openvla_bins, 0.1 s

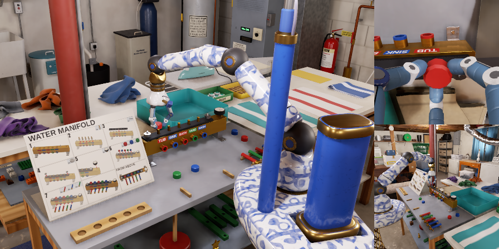R -119 -3 1636, -1 92 40, -100 2 -8, 27, tips 0 -21 146, 20 11 146, -18 10 146. Base. Camera 856, 2 -91 -41

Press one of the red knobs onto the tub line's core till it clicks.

127 125 134 128 125 127 22 128 128 128 128 128 128 128 128 128 128 128 128
